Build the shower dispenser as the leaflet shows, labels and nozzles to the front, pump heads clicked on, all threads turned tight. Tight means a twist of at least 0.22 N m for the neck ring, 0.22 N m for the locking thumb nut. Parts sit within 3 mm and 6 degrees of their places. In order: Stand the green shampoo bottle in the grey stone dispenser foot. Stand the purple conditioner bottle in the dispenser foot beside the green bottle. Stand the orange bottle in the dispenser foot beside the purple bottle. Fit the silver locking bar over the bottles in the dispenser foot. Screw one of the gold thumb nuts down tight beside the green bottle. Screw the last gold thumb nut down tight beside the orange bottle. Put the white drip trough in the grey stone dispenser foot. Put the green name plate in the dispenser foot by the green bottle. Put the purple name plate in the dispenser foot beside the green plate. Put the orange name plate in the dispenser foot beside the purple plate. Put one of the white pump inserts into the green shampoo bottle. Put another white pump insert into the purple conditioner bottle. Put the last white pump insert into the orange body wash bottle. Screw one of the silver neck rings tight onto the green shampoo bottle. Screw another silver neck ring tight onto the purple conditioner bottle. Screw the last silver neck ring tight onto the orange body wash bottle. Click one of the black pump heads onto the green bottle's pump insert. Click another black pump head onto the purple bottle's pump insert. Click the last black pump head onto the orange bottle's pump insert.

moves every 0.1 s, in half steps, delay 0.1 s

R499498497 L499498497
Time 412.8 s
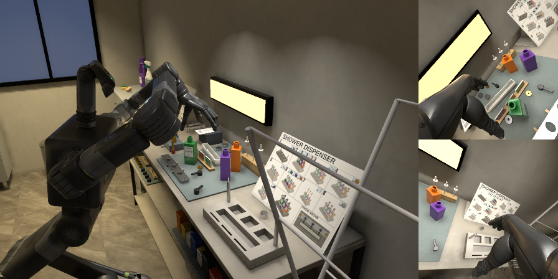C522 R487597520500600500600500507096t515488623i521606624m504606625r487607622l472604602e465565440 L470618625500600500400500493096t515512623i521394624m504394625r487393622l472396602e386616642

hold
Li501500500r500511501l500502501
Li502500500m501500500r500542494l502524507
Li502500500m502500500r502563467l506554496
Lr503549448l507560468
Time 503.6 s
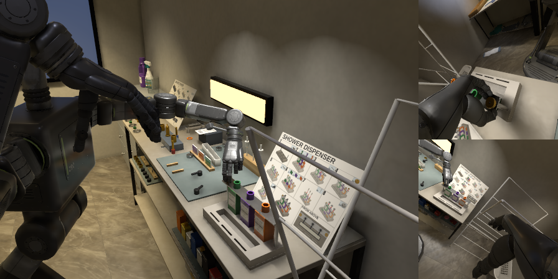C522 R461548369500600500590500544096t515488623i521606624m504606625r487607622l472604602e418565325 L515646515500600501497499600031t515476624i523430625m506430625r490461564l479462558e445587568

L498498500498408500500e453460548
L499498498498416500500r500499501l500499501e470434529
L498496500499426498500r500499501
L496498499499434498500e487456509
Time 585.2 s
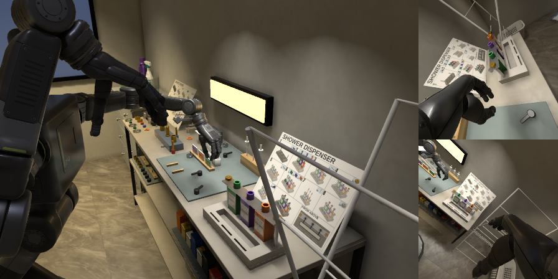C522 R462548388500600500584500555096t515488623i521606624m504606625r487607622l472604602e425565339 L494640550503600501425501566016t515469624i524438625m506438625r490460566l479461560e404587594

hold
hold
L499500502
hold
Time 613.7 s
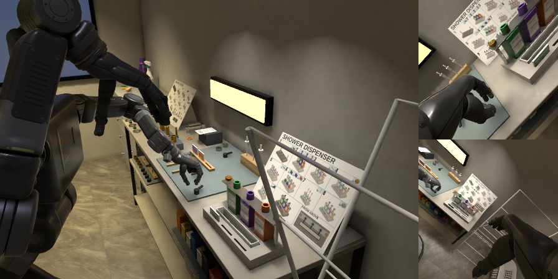C522 R463548389500600500583500555096t515488623i521606624m504606625r487607622l472604602e425565339 L475661537506600504402506482018t515469625i523437626m506437625r490460566l478461559e400593595

L462498606500512500500
L471496607500508500500
L476496609499504502500
L482496611
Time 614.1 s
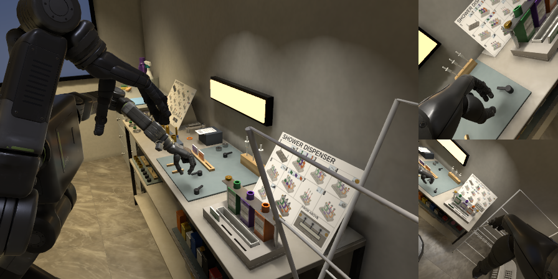C522 R463548389500600500583500555096t515488623i521606624m504606625r487607622l472604602e425565339 L468661560506600503401506490018t515469625i523437626m506437625r490460566l478461559e379586601

L488496611500498500500
L495496610500496500500
L501496612499492502500
L506496610497488501500
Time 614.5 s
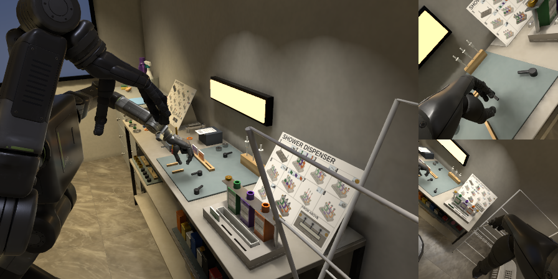C522 R463548389500600500583500555096t515488623i521606624m504606625r487607622l472604602e425565339 L466660584505600503401505488018t515469625i523437626m506437625r490460566l478461559e370582602

L512496610498486499500
L515496609500484500500
L517496608500482500500
L519496609500480500500
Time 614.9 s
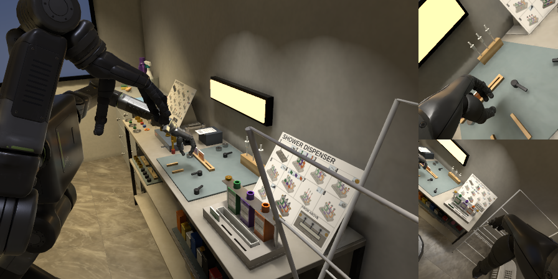C522 R463548389500600500583500555096t515488623i521606624m504606625r487607622l472604602e425565339 L468660607504600502403505478018t515469625i523437626m506437625r490460566l478461559e371582602

L520496611500480500500e532504500
L520496607498482499500e544504498
L520492607500482500500
L516500590500484500500
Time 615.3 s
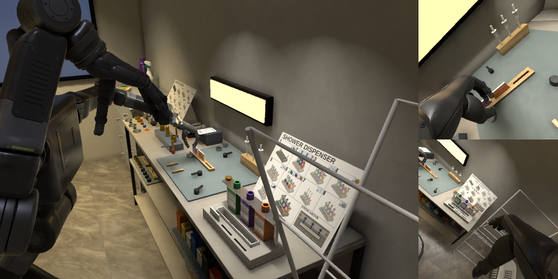C522 R463547389500600500583500555096t515488623i521606624m504606625r487607622l472604602e425565339 L472659631504600501407504464018t515469625i523437626m506437625r490460566l478461559e379584601

L512510567500488500500
L506512539
L502506516502496501500
hold
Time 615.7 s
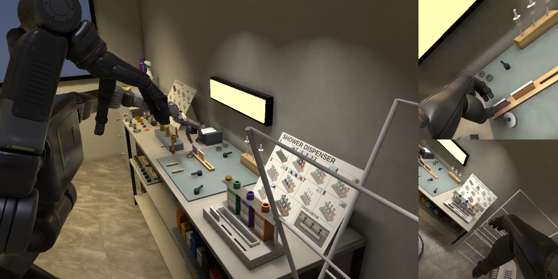C522 R463548389500600500583500555096t515488623i521606624m504606625r487607622l472604602e425565339 L474661644504600501409504458018t515469625i523437626m506437625r490460566l478461559e386587600

hold
hold
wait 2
L501498496
hold
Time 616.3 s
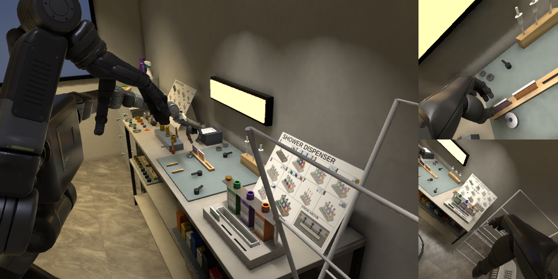C522 R463548389500600500583500555096t515488623i521606624m504606625r487607622l472604602e425565339 L474661644504600501410504457018t515469625i523437626m506437625r490460566l478461559e386586600

hold
hold
L499516497
L499532497
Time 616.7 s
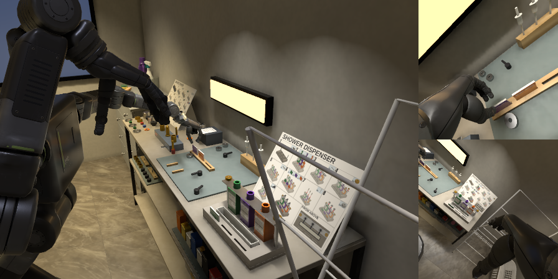C522 R463548389500600500583500555096t515488623i521606624m504606625r487607622l472604602e425565339 L475662643504600501410504457018t515469625i523437626m506437625r490460566l478461559e386587600

L501538498499500502500
L501532498
L501518498
hold
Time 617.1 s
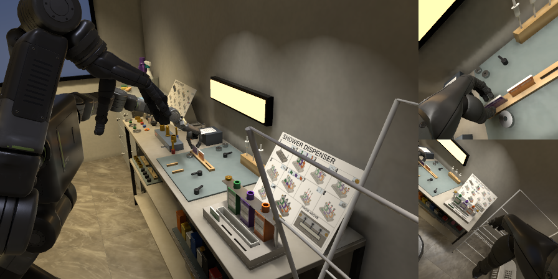C522 R463548389500600500583500555096t515488623i521606624m504606625r487607622l472604602e425565339 L474669643503600501410503457018t515469625i523437626m506437625r490460566l478461559e389590599

hold
Lt500497500i500504500m500503500
Lt500494500i500506500m500505500
L500498500i500506500m500505500
Lt500495500i500507500m500505500
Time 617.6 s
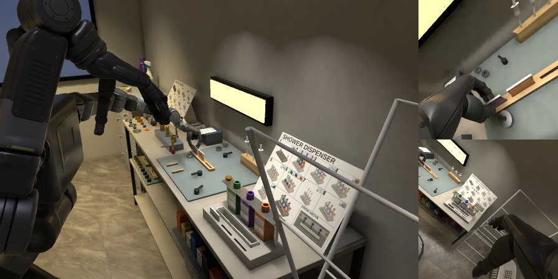C522 R463548389500600500583500555096t515488623i521606624m504606625r487607622l472604602e425565339 L474669643503600501410503457010t515466625i523441626m506441625r490460566l478461559e389590599

Lt500495500i500507500m500505500
Lt500495500i500506499m500505500
Lt500500499i500502499m500505500
Lt501494498i499505498m500501499
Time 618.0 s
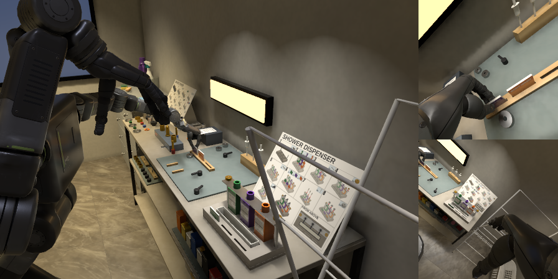C522 R463548389500600500583500555096t515488623i521606624m504606625r487607622l472604602e425565339 L475669643503600501410503457002t515463625i524446626m506446626r490460566l478461559e389590599

Lt501489496i499507498m500502498r500500498l501500498
Lt502485495i498508497m500503497r500500497
L501496498r500500497l501500497
L501482498r500500497
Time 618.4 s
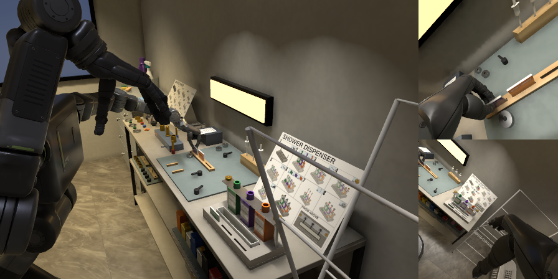C522 R463548389500600500583500555096t515488623i521606624m504606625r487607622l472604602e425565339 L475669643503600501410503457001t515462624i524447626m506446625r490460564l479461558e389590599

L499466497t501487496r500500497l501500498
L498460499r500500497l500500498
L498466499
L501478498m499505498r500500497l500500498
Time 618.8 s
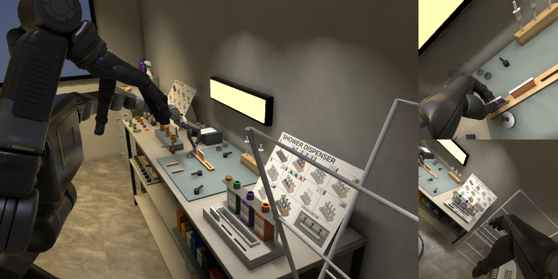C522 R463548389500600500583500555096t515488623i521606624m504606625r487607622l472604602e425565339 L474663643503600501410503457000t514462624i524447626m506445625r490460560l479460555e386587600

hold
Lt502488496r500499498l500499498
hold
L500498496500502500500
L501496470500504500500t503488496m500506497r499499499l500499499
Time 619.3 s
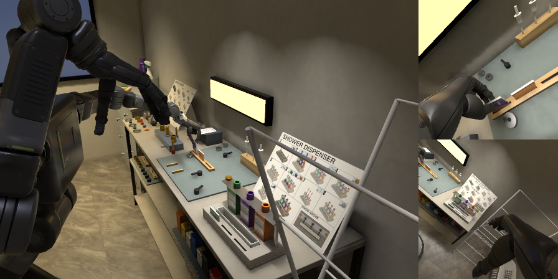C522 R463548389500600500583500555096t515488623i521606624m504606625r487607622l472604602e425565339 L475662643503600501410503457000t514462624i524447626m506445625r491459557l479460552e386587600

L503492443500508500500
L506490414500512500500
L508490393500514500500r500499499
L509488385500514500500
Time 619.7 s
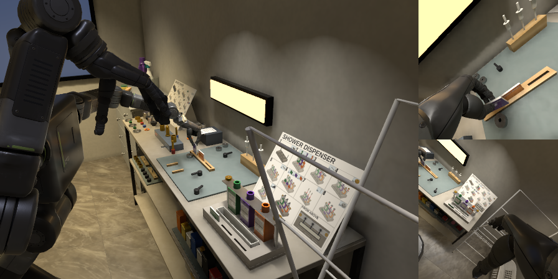C522 R463548389500600500583500555096t515488623i521606624m504606625r487607622l472604602e425565339 L475661629503600501407503463000t515462624i524447626m506445625r490458557l478459551e381585601

L509488385500514500500
L512488382500514500500e497490501
L511490386500512500500
L513490385500510500500
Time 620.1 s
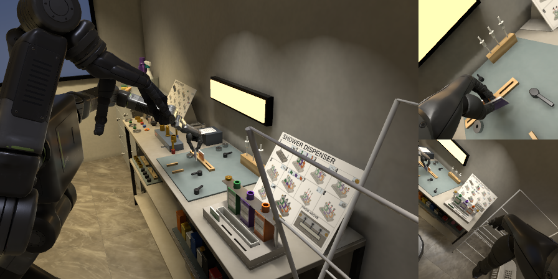C522 R463548389500600500583500555096t515488623i521606624m504606625r487607622l472604602e425565339 L478658605504600501404504473000t515462624i524447626m506445625r490458556l478459551e379583601

L513492385499510502500
L515490386499510502500
L515490387500508500500
L515490386500506500500e549506489
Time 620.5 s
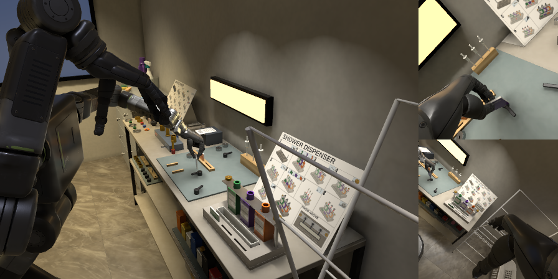C522 R463548389500600500583500555096t515488623i521606624m504606625r487607622l472604602e425565339 L481656581503600501402503480000t515462624i524447626m506445625r490458556l478459551e385585600

L517490386499504502500e560508485
L520488385e566510481
L522490386e572512475
L523490389e577516468
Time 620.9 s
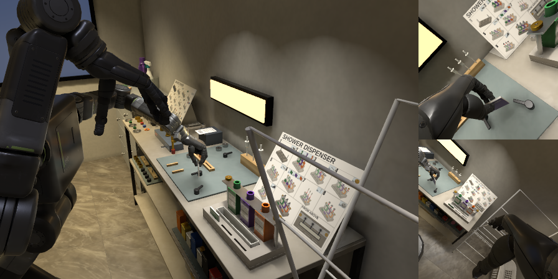C522 R463548389500600500583500555096t515488623i521606624m504606625r487607622l472604602e425565339 L484655556503600501402503482000t515462624i524447626m506445625r490458556l478459551e399587596

L522490390500498500500e583516460
L524490385500494500500e591512450
L527488388500492500500
L531490390500488500500
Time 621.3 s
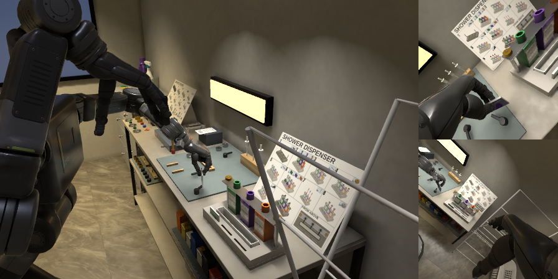C522 R463548389500600500583500555096t515488623i521606624m504606625r487607622l472604602e425565339 L490653532503600501402503479000t515462624i524447626m506445625r490458556l478459551e418590586

L533490390500484500500
L537490392500482500500e589510406
L537490392498480499500e581510399
L538488394499478497500e573508393
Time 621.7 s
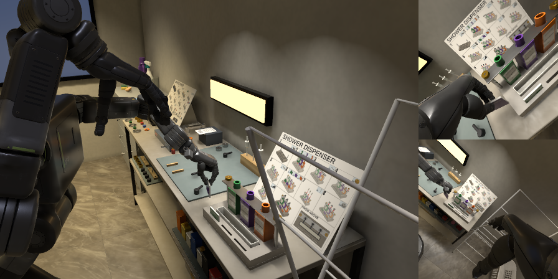C522 R463548388500600500583500555096t515488623i521606624m504606625r487607622l472604602e425565339 L497651509502600501406503467000t515462624i524447626m506445625r490458556l478459551e436593567

L535490396501478498500e563508385
L537488392500478500500e556504376
L537492396498478499500e543504375
L534514404499480497500e529514378
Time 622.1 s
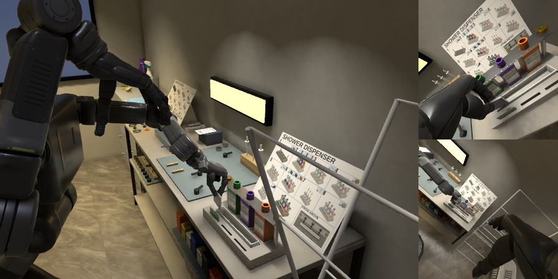C522 R463548388500600500583500555096t515488623i521606624m504606625r487607622l472604602e425565339 L506649486502600501412502452000t515462624i524447626m506445625r490458556l478459551e448594541

L528534419501482498500e515524387
L515550450e504528424
L506550481498496499500e497526464
L500532500
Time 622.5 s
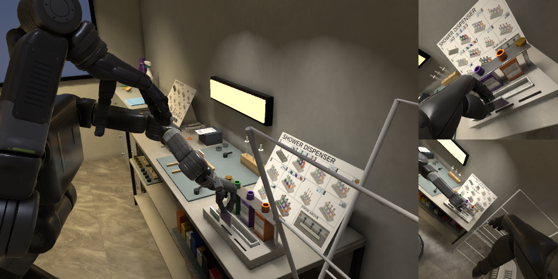C522 R463548388500600500583500555096t515488623i521606624m504606625r487607622l472604602e426565340 L511657471502600502418503443000t515462624i524447626m506445625r490458556l478459551e450599524

hold
hold
Lt504487496r500499500
hold
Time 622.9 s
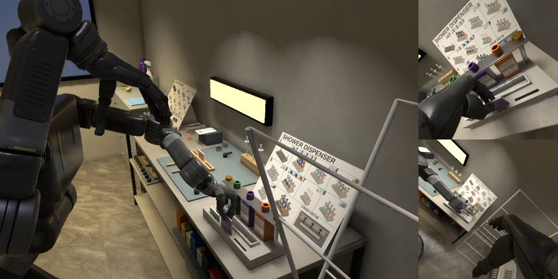C522 R463548389500600500583500555096t515488623i521606624m504606625r487607622l472604602e426565340 L511660471502600501418503443000t515462624i524447626m506445625r490458556l478459551e449600524

hold
L498498506
hold
hold
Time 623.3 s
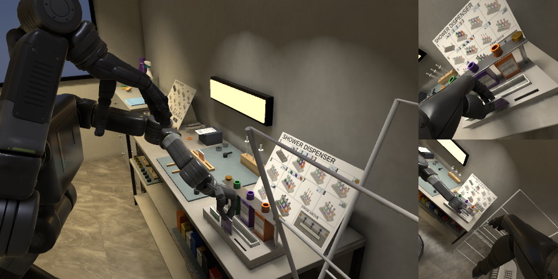C522 R463548388500600500583500555096t515488623i521606624m504606625r487607622l472604602e426565340 L511660471502600501418503443000t515462625i524447626m506445625r490457556l478459551e449600525

hold
hold
L497498503500502500500
L499500504498504499500
L498502506498506499500
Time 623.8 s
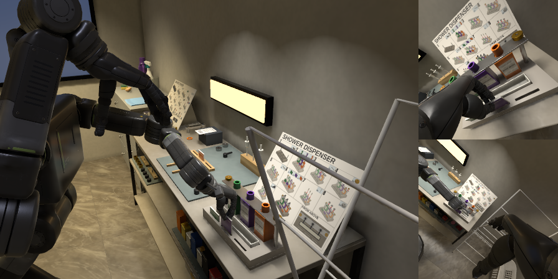C522 R463548388500600500583500555096t515488623i521606624m504606625r487607622l472604602e426565340 L511660471503600501417503444000t515462625i524447626m506445625r490457556l478459551e449600526

L498506506498506499500
L499508504
L499510502
hold
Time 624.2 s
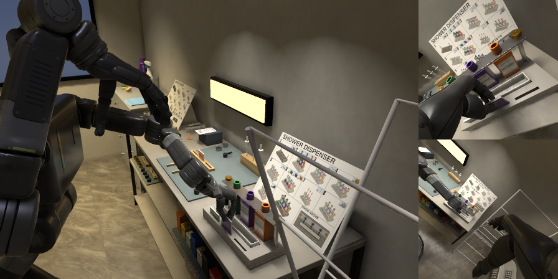C522 R463548388500600500583500555096t515488623i521606624m504606625r487607622l472604602e426565340 L511662472503600500416502446000t515461625i524447626m506445625r490457556l478459551e449601527

L497500501
hold
hold
L499510502
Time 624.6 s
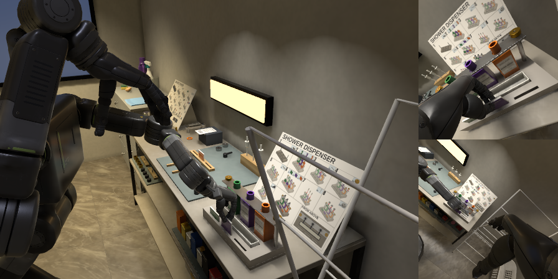C522 R463548388500600500583500555096t515488623i521606624m504606625r487607622l472604602e426565340 L511663472503600500416502446000t515461625i524447626m506445625r490457556l478459551e449602527

L499520502
L497526501
L497522501
L497514501
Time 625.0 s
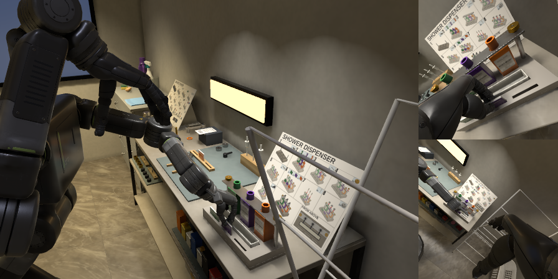C522 R463548388500600500583500555096t515488623i521606624m504606625r487607622l472604602e426565340 L511668472503600500416502446000t515461625i524447626m506445625r490457556l478459551e448604525

L497502501499502497500
hold
hold
Lt502490497i499505498m500504498
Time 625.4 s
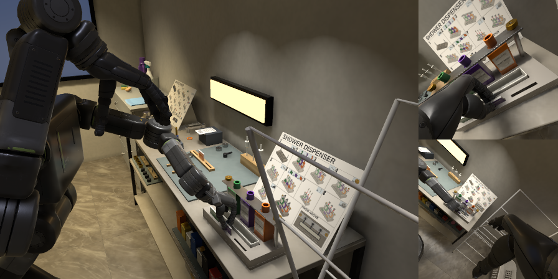C522 R463548388500600500583500555096t515488623i521606624m504606625r487607622l472604602e426565340 L511668472504600500415503447000t515461625i524447626m506445625r490457556l478459551e448605526

Lt501497499i500502499m500502499
Lt500501500i500499500m500499500
Lt500501500m500499500
Lt500502500i499498500m500498500
Lt500502500i499498500m500497500
Lt500505500i500493500m500494500r500501501l500501501
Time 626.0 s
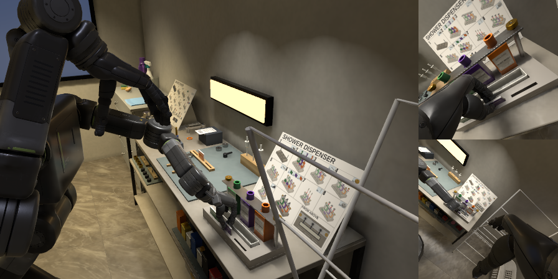C522 R463548388500600500583500555096t515488623i521606624m504606625r487607622l472604602e426565340 L511668472504600500415503447005t515464625i524445626m506443625r490457556l478459551e448605526

Lt500506500i500492500m500494500r500500503l500501504
Lr500501504l500501503
Ll501501506
Li500499499r500503504
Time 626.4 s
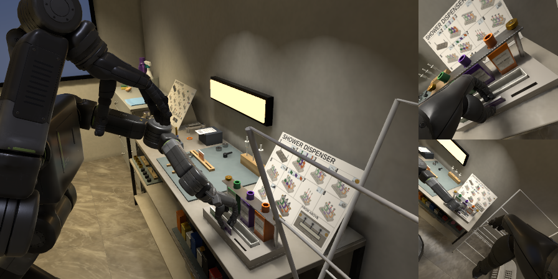C522 R463548388500600500583500555096t515488623i521606624m504606625r487607622l472604602e426565340 L511668472504600500415503447018t515470625i524437626m506437625r490458560l478460555e448605526

Lr500502504
L499496504
L494478509r500500502l500500501
L487460521r500500502
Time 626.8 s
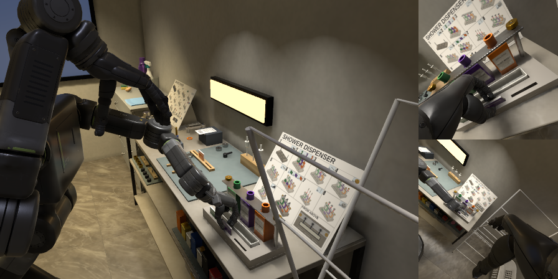C522 R463548388500600500583500555096t515488623i521606624m504606625r487607622l472604602e426565340 L511668472504600500415503447019t515470625i524436625m506437625r490460564l479461559e448604527

L469466550e499476562
L452484582
L444494598502502501500
L444496598
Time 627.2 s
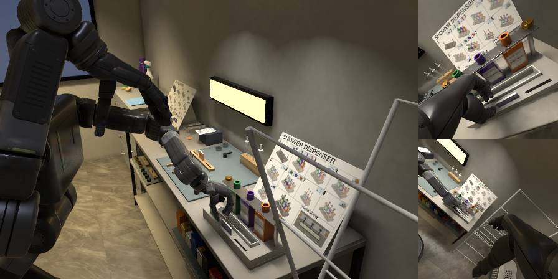C522 R463548388500600500583500555096t515488623i521606624m504606625r487607622l472604602e426565340 L504663484504600500415503447019t515470625i524436625m506437625r490460566l479461559e445601545

L441496599499502502500
L442496597500502500500e452486599
L444496598502504501500e448482593
L447496600e438484591
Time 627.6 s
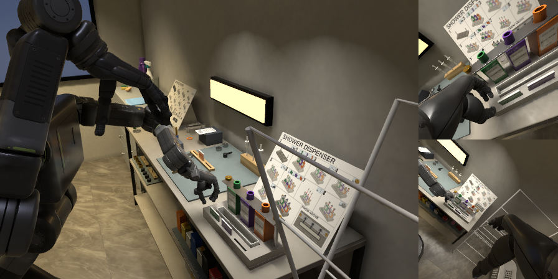C522 R463548388500600500583500555096t515488623i521606624m504606625r487607622l472604602e425565339 L492662505505600500414504449019t515470625i524436625m506437625r490460566l479461559e435599566

L450496603e431482587
L454496604500502500500e424478582
L459496604e421476574
L464496606500502500500
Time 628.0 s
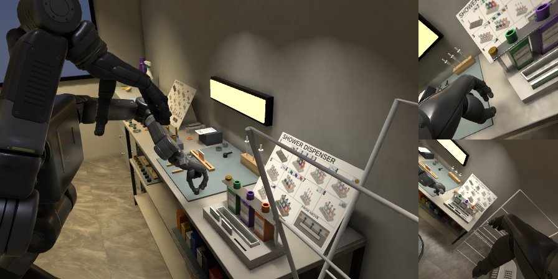C522 R463548388500600500583500555096t515488623i521606624m504606625r487607622l472604602e425565339 L482661526504600500413504450019t515470625i524436625m506437625r490460566l479461559e419595584

L472496609502504501500
L476498609
L482496609500502500500
L488496611e419472535
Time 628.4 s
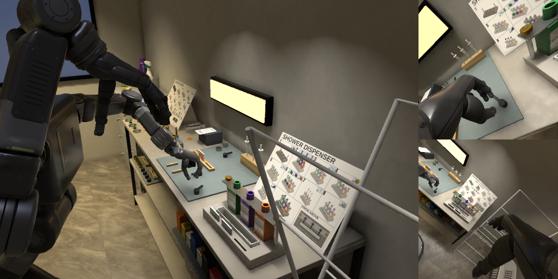C522 R463548389500600500583500555096t515488623i521606624m504606625r487607622l472604602e425565339 L476661549504600501412504452019t515470625i524436625m506437625r490460566l479461559e400590596

L496494613501502498500e429472526
L502494613
L506496610500502500500
L512496610500502500500
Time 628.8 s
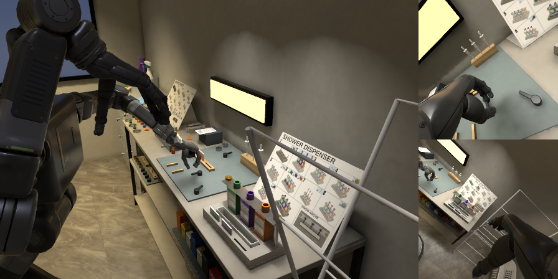C522 R463548389500600500583500555096t515488623i521606624m504606625r487607622l472604602e425565339 L476660573505600501412505453019t515470625i524436625m506437625r490460566l479461559e386585600

L517496610503502499500
L517494608503502499500
L517494608501502498500
L517494608501502498500
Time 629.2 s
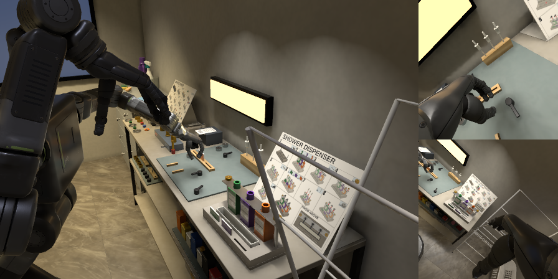C522 R463548389500600500583500555096t515488623i521606624m504606625r487607622l472604602e425565339 L479659597505600502411505455019t515470625i524436625m506437625r490460566l479461559e382584601

L517496608
L518498602502502501500e525496497
L513504581
L511508554503502499500
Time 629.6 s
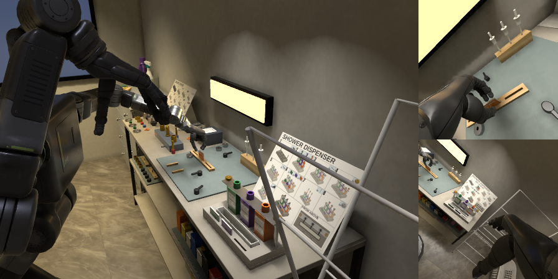C522 R463548389500600500583500555096t515488623i521606624m504606625r487607622l472604602e425566339 L483659619505600502410505456019t515470625i524436625m506437625r490460566l479461559e386584600

L505508526
L501502509501500498500
hold
hold
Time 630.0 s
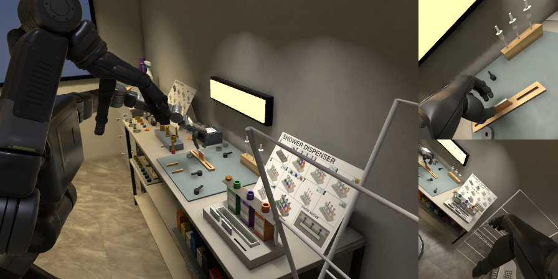C522 R463548389500600500583500555096t515488623i521606624m504606625r487607622l472604602e425565339 L484661625505600502410506457019t515470625i524436625m506437625r490460566l479461559e388585600

hold
hold
L500498496
L500498494
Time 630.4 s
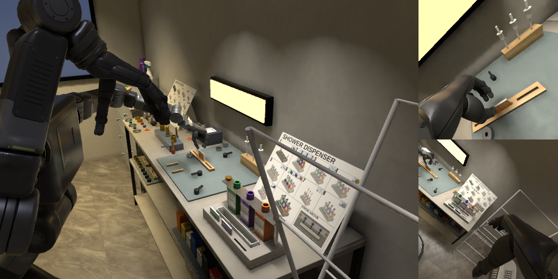C522 R463548389500600500583500555096t515488623i521606624m504606625r487607622l472604602e425565339 L484661624506600502410506457019t515470625i524436625m506437625r490460566l479461559e388585600

hold
hold
hold
L500516500499500502500
L500532500499500504500
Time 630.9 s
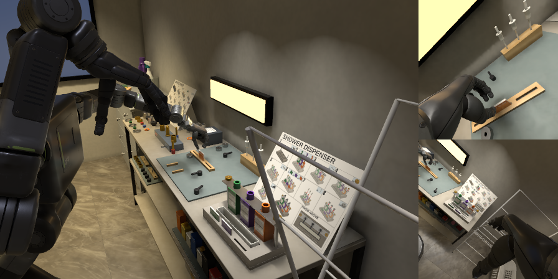C522 R463548389500600500583500555096t515488623i521606624m504606625r487607622l472604602e425565339 L484661624506600502410506457019t515470625i524436625m506437625r490460566l479461559e388585600

L501538498
L500532500499500502500
L498518499
L498504499
